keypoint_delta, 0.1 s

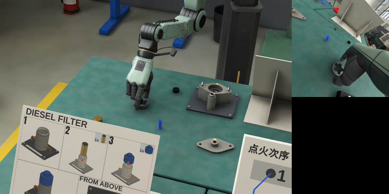R 7 1074 1535, -1 100 -1, -40 -1 -92, 45, tips 19 12 149, 20 100 150, 8 53 90, -13 48 79. Base. Camera 1099, 1 57 82, 100 -2 0

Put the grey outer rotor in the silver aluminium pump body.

R500500500499500496502500504t500504500i500499500m500500499r500500500 B500500500
